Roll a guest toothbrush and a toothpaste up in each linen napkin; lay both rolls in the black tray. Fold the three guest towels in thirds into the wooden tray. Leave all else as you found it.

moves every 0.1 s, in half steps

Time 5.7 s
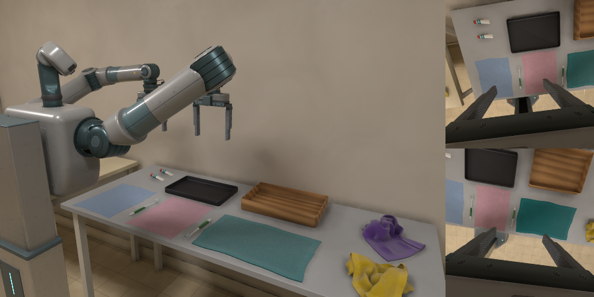C517 R489581561500600500588500453128e492510476 L416588625500600500588500453128e336531653

R499498497
R504502491500502500500
R511506483500506500500
R520512476502508501500
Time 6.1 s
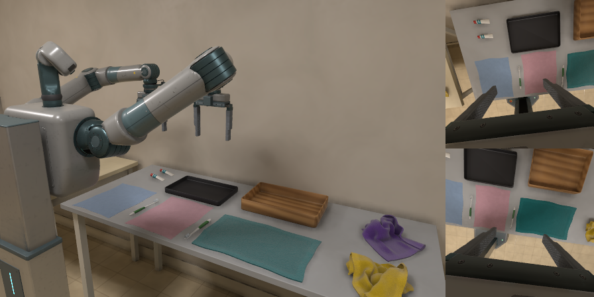C517 R490581560500600500588500452128e493511475 L416588625500600500588500453128e336531653

R528520468503510499500e508528469
R533528459503512499500e509536461
R538536453502516501500e509544456
R540544449502518501500e512556453
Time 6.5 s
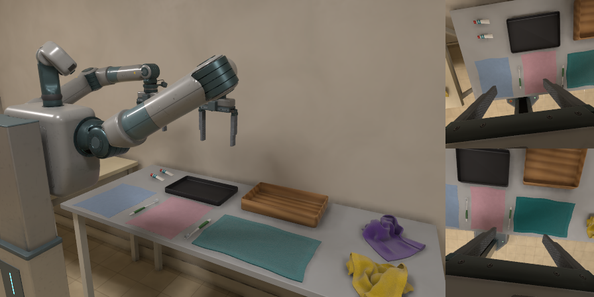C517 R496586554499600501584501446128e494517468 L416588625500600500588500453128e336531653

R540556447501518503500e515570450
R538566446501518503500e519582452
R533578449500518504500e520590454
R527588455500516504500e522598461
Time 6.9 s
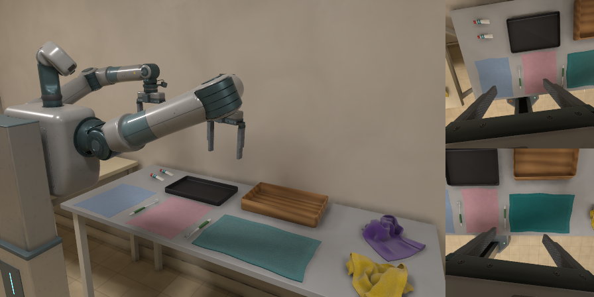C517 R502596546497600503578504438128e497530459 L416588625500600500588500453128e336531653

R517598462500514506500e523606470
R508604473500510506500e523614479
R500608485498508506500e526622493
R489610500498504506500e528624507
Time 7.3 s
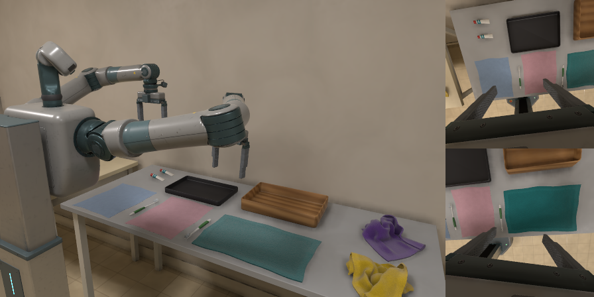C517 R505612541493600503574507433128e500547454 L416588625500600500588500453128e336531653

R480610513498500506500e530626523
R470608527498496506500
R462602541499492504500e530626549
R458594552497490501500e528618559
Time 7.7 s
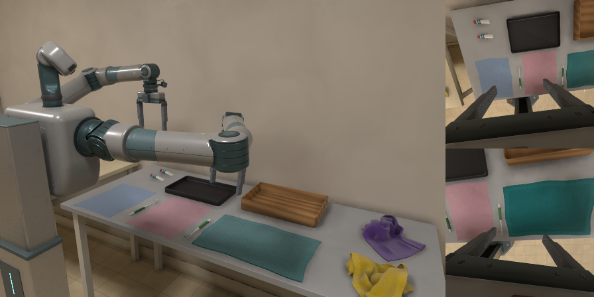C517 R502630544490599502574509433128e504566458 L416588625500600500588500453128e336531653

R454584561498488499500e526604570
R452574567499486497500e523592578
R449562570500484496500e520580585
R449552568500482494500e517566588
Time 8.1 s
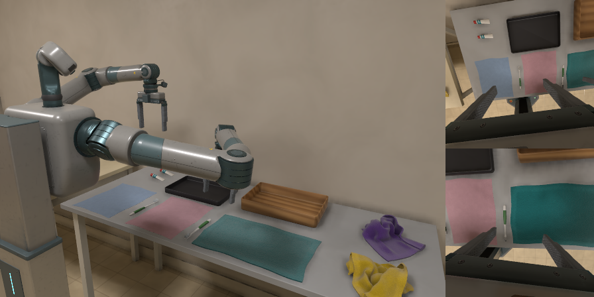C517 R495643554490600500579508439128e508582470 L416588625500600500588500453128e336531653

R452544567501482492500e514554585
R455534564501482492500e513542582
R459526559501484492500e510534579
R464520553501486492500e508528568
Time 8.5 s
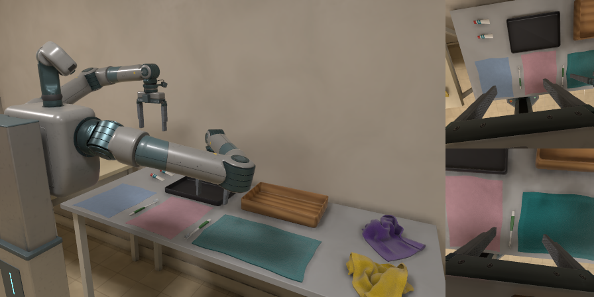C517 R488650565495600499585504447128e510589483 L416588625500600500588500453128e336531653

R470514544501488492500e506518561
R475510535501490492500e504512549
R481504527500492494500
R486502518
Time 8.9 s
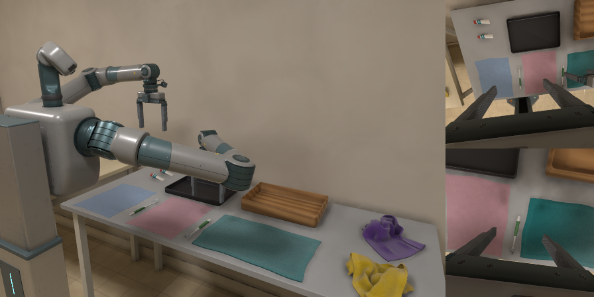C517 R484652571499600499588501452128e511592491 L416588625500600500588500453128e336531653

R490500509501498498500
hold
hold
hold
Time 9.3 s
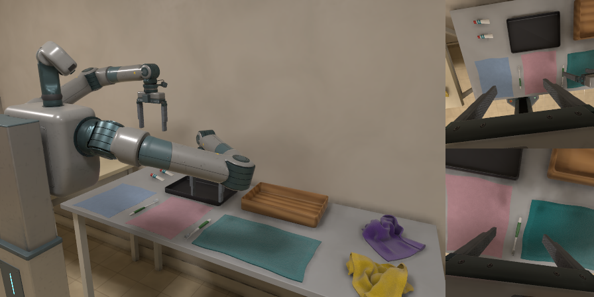C517 R483653573500600500588500453128e511592493 L416588625500600500588500453128e336531653

R498498499
hold
R496496499
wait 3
R496498499500500500494 L495502502500498500496
R498500499500500500489 L495506507500496500492
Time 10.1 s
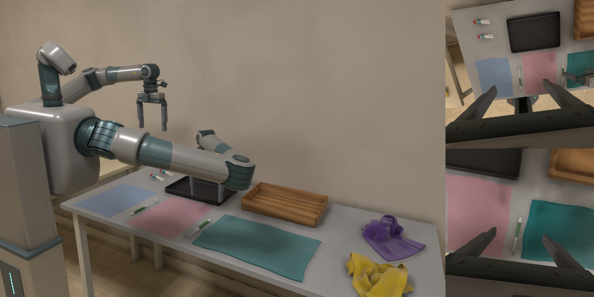C517 R483653573500600500588500453123e511592493 L416588625500600500588500453128e336531653

L492514514500492500500
R498502499500500500494 L490522524500486500495
R496504499 L487532533500482500500
R496506499501500498495 L486540542500476500496
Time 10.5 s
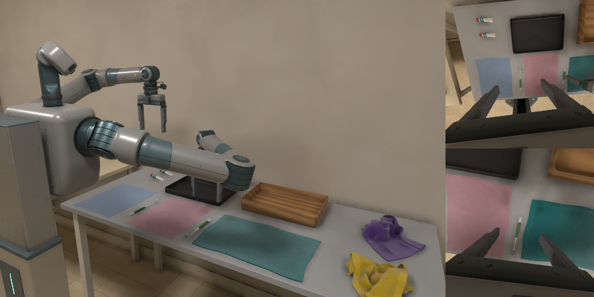C517 R483653573500600500588500453111e511592493 L415591628500600500591500459115e335533655

R496508499 L485550550500472500500
R498510499500498500494 L482556557501468498496
R498512499 L481562565501464498500
R498512499500500500495 L478568571503462499496
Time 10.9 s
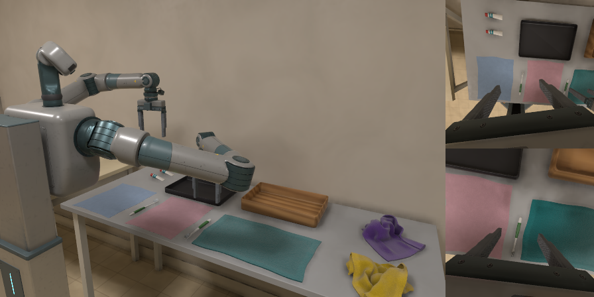C517 R483655573500600500588500453100e511593493 L413600637500600499597500474107e330539658

R498512499 L476574577500458500500
R498514499501500498494 L477578581500456500495
R498514499 L475582585500454500500
R496516500500500500495 L474586587502452501496
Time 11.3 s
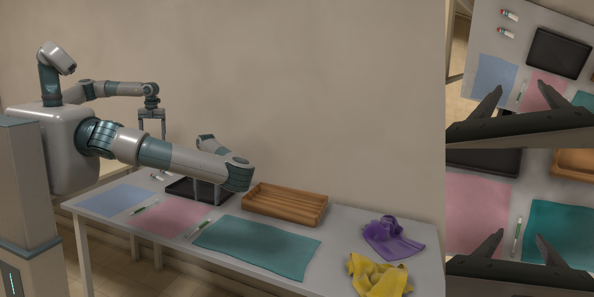C517 R483658573500600500588500453089e510594492 L410612650500600499600500498098e325546661

R496516499 L473588590502452501500e475548514
R496516499500500500494 L472590592502450501496e476546512
R498516499 L474590593503450499500
R498516499500500500495 L472590592501450498496
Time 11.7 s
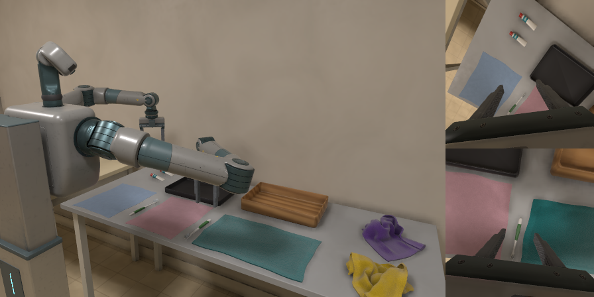C517 R483660573500600500588500453078e510595492 L406627665499600499597501525090e321554663

R498516499 L472590592501450498500
R498516499500500500494 L475588591501450498495
R498516499 L474586589502452501500
R496516499501500498495 L474584587502454501496
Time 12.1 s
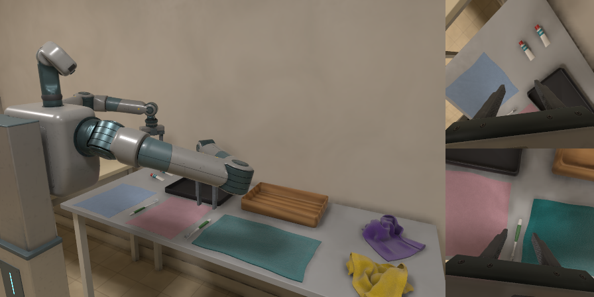C517 R483663573500600500588500453067e510596492 L402642680500600499586501551081e319563665

R496514499 L477578581502456501500
R496512499500500500494 L477574579503458499496
R498512499 L478570573503460499500
R498510499500500500495 L480566567503462499495
